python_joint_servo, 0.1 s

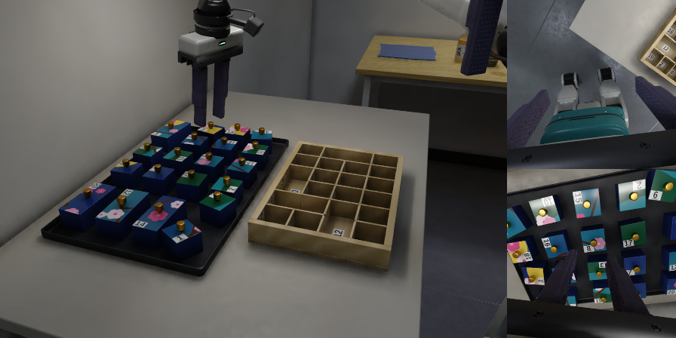R joints -29 110 18 75 105 -80 -127, 428 -616 145, 6 -10 -99, 87 50 0, 44. L joints 137 4 -88 85 -43 98 -95, 301 -53 362, 0 0 -100, 0 -100 0, 128. Torso joints 364. Base. Camera 670 203 484, -33 -81 -48, -92 38 -1
right.servo_j([-0.497, 1.924, 0.316, 1.307, 1.834, -1.391, -2.225])
right.gripper.move(0.044)
left.servo_j([2.392, 0.062, -1.540, 1.475, -0.758, 1.705, -1.655])
left.gripper.move(0.128)
torso.move(0.364)
base.move(0.000, 0.000, 0.000)

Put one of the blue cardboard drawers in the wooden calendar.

right.servo_j([-0.710, 1.962, 0.378, 1.172, 1.972, -1.342, -2.329])
